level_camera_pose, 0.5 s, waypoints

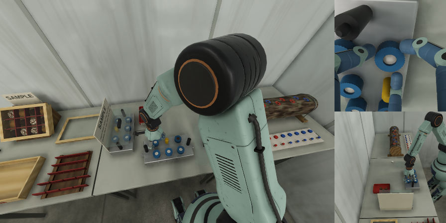R -69 627 315, 0 100 -1, 31 1 95, 44, tips 0 -30 146, 28 6 145, -21 24 145. Base. Camera 1519, 0 75 66, 100 0 0
R483657329500600499531501595044t500500500i500500500m500500500 B500500500

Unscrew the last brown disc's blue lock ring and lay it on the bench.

R499646332499600499547501588047t500499500i500508501m494493501
